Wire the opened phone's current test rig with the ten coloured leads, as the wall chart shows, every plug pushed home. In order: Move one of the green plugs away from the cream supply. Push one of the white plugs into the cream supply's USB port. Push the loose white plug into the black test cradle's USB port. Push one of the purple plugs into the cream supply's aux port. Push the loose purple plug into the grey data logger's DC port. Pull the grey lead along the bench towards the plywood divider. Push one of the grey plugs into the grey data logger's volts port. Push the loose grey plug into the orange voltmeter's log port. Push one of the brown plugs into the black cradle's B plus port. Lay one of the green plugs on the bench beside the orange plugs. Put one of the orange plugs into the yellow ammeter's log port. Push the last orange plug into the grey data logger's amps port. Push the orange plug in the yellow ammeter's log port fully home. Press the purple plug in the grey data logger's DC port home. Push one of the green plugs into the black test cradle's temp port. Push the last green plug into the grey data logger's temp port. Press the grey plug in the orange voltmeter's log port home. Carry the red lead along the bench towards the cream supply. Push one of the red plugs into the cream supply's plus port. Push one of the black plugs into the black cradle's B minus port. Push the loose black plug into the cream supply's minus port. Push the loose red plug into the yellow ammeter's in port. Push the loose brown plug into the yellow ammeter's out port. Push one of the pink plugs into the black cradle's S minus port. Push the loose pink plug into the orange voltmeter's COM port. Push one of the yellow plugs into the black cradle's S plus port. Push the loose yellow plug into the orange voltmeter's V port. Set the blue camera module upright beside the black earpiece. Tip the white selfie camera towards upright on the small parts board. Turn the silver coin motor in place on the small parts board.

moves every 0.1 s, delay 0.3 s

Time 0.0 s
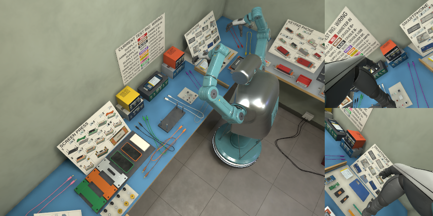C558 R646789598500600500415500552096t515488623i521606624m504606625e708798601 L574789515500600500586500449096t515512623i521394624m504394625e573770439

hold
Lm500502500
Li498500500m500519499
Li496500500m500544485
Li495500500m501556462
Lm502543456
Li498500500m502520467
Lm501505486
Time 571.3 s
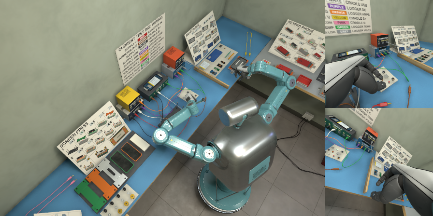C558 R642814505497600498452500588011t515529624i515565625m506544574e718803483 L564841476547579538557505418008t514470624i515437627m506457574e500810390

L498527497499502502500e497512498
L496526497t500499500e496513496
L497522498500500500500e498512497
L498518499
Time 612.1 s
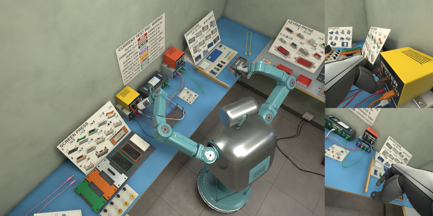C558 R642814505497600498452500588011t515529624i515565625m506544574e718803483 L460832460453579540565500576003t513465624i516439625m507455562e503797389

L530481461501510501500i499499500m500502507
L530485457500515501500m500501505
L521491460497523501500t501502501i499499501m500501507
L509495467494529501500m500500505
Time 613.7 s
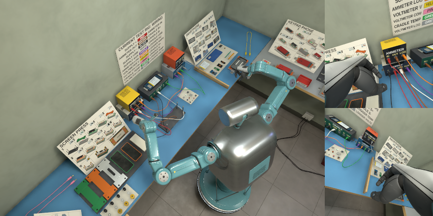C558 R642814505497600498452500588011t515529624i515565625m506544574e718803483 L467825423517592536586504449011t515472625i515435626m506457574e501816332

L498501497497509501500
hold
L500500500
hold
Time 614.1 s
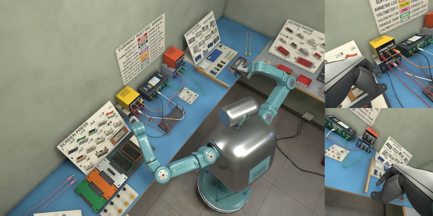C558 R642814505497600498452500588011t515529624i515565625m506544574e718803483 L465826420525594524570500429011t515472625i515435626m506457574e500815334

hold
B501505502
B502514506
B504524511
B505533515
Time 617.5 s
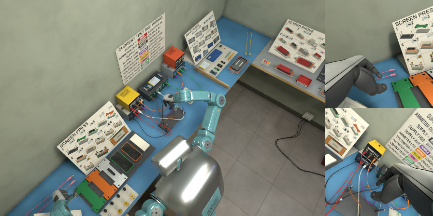C558 R513814446498600497428500569011t515529624i515565625m506544574e592803448 L368830314516594530588500453011t515472625i515435626m506457574e429814242

L476530530
L479529525
L481526519
L484523514
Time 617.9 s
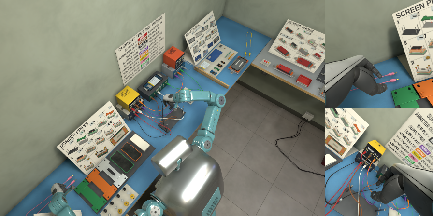C558 R513814446498600497428500569011t515529624i515565625m506544574e592803448 L359840325517594530588499453011t515472625i515435626m506457574e422812252

L488520510e495500512
L492515507e496500509
L495507504
hold
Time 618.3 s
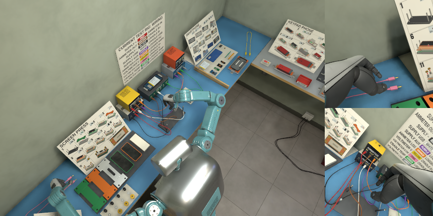C558 R513814446498600497428500569011t515529624i515565625m506544574e592803448 L352851333517594530588499453011t515472625i515435626m506457574e418813259

L500500500
hold
L500501501
L499505505500501500500
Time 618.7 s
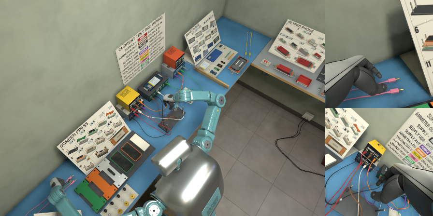C558 R513814446498600497428500569011t515529624i515565625m506544574e592803448 L350854334516594530588500453011t515472625i515435626m506457574e418813261

L499511510500502500500
L498517515500503500500
L498520517500504500500
L499519513500503500500
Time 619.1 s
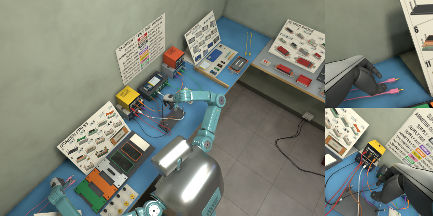C558 R513814446498600497428500569011t515529624i515565625m506544574e592803448 L350855336516594530588500452011t515472625i515435626m506457574e417814262

L501515508
L502512504500501500500
L502510502
L501506501
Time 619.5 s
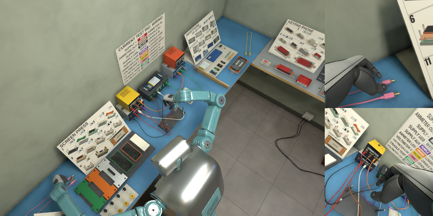C558 R513814446498600497428500569011t515529624i515565625m506544574e592803448 L349863341518594529586500449011t515472625i515435626m506457574e415817267

hold
L500501500
hold
Lt501497500i501505500
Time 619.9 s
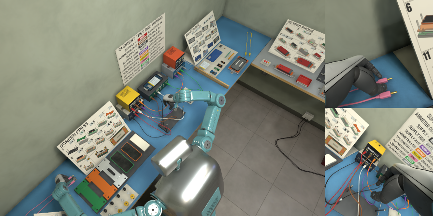C558 R513814446498600497428500569011t515529624i515565625m506544574e592803448 L350866342518594529585500448011t515472625i515435626m506457574e415818267

Lt500494500i501507500
Li501508500
Lt500495500i501508500
Lt500494500i501508500
Lt500496499i501504499
Lt500492497i501509496m500500499
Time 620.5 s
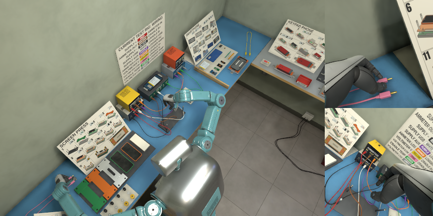C558 R513814446498600497428500569011t515529624i515565625m506544574e592803448 L350866342518594529585500448003t515468625i516442626m506457574e415818267

Lt501485495i502515494m500500497
Lt502479492i504519491
Lm500500497
Lm500500497
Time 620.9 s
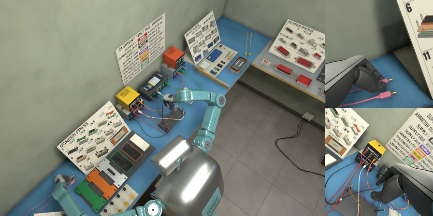C558 R513814446498600497428500569011t515529624i515565625m506544574e592803448 L350866342518594529585500448001t515467625i516445626m506457574e415818267

Lt501486496i503514495m500500497
L500499500t500491498i502510497m500500497
L500494500m500500497
L500486500m500500497
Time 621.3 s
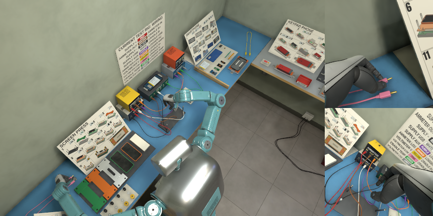C558 R513814446498600497428500569011t515529624i515565625m506544574e592803448 L350866342518594529585499448000t516465624i516445626m506457570e415818267

L501479499m500500497
L501476499
L501478499t501490497m500499498
L501483500
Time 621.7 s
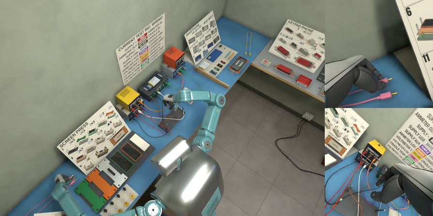C558 R513814446498600497428500569011t515529624i515565625m506544574e592803448 L350862342518594529585500448000t515466625i517445626m506456566e415816267

L501490500
hold
hold
hold
